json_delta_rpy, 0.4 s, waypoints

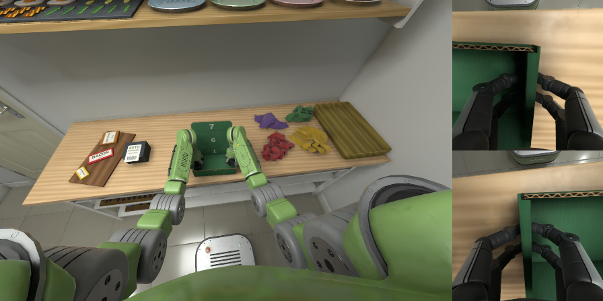R 540 -117 883, 1 0 -100, 7 100 0, 6, tips 18 -11 144, 18 11 144, -18 11 144, -18 -10 144. L 552 112 880, 0 0 -100, 5 100 0, 14, tips 18 16 145, 18 -15 144, -18 -15 145, -18 15 145. Base. Camera 101 -10 1661, 56 -7 -82, -13 -99 0

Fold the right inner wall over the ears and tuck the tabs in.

{"right": {"position": {"x": -0.9, "y": 0.3, "z": -7.1}, "rotation": {"roll": 0.1, "pitch": 0.3, "yaw": 0.1}, "grip": 0.04, "thumb": {"thumb_x": 0.0, "thumb_y": 1.0, "thumb_z": 0.0}, "index": {"index_x": 0.0, "index_y": 0.2, "index_z": 0.5}, "middle": {"middle_x": 0.0, "middle_y": -1.0, "middle_z": -0.5}, "ring": {"ring_x": 0.0, "ring_y": 2.5, "ring_z": 0.0}}, "left": {"position": {"x": 1.7, "y": 0.0, "z": -0.6}, "rotation": {"roll": 0.0, "pitch": 0.1, "yaw": 0.0}, "grip": 0.60, "thumb": {"thumb_x": 0.0, "thumb_y": 31.8, "thumb_z": 1.8}, "index": {"index_x": 0.0, "index_y": -33.7, "index_z": 2.4}, "middle": {"middle_x": 0.0, "middle_y": -33.0, "middle_z": 1.9}, "ring": {"ring_x": 0.0, "ring_y": 32.3, "ring_z": 1.3}}, "base": {"forward": 0.1, "left": 0.0, "turn_left": 0.0}}
